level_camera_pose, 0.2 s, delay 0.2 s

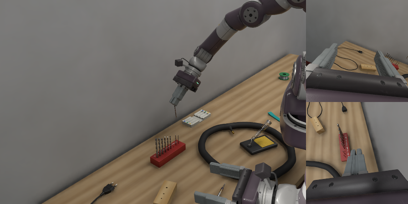R 44 617 1174, -57 69 -44, -67 -9 73, 2. L 95 545 615, -88 7 47, 47 -7 88, 94. Camera 796, -3 46 89, 100 7 0
R511654543443569456433491573002 L524636404412507547547493588094

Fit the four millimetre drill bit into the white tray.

R525655565449582475435483574000
